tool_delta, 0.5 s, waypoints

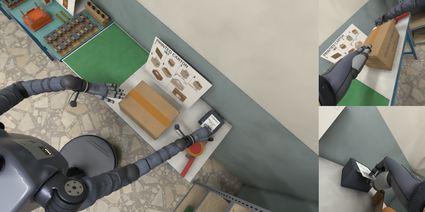R 429 1041 165, 65 70 31, 63 -72 30, 1, tips 15 35 124, 16 60 126, 6 43 74, -10 40 66, -21 39 59. L -179 964 321, 24 97 0, -97 24 1, 28, tips 55 -104 74, 27 -144 97, 4 -150 107, -17 -142 101, -40 -123 85. Base. Camera 1969, 12 95 28, 99 -13 0

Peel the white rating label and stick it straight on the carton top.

R500500500500500500499t502516494i503482493m500500497r500500497l501500497 L500500500500500500501t500500500i500501501m500497496r500497496l500500500 B500500500
